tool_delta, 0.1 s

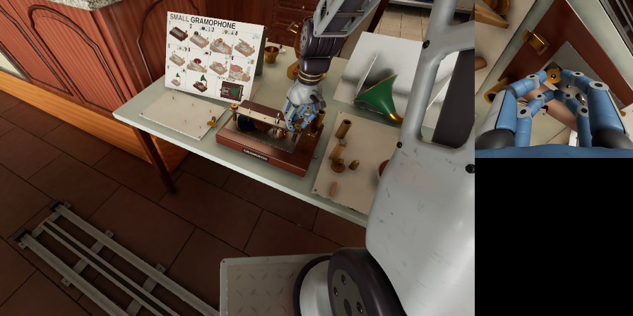R 188 447 488, 0 100 -1, -96 0 -30, 18, tips 18 -17 146, 18 17 146, -18 5 146, -18 -6 145. Base. Head -3 53. Camera 554, 0 79 61, 100 0 0

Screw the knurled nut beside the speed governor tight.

R501498500500500512484t500520491i500470484m500472482r500527483 B500500500
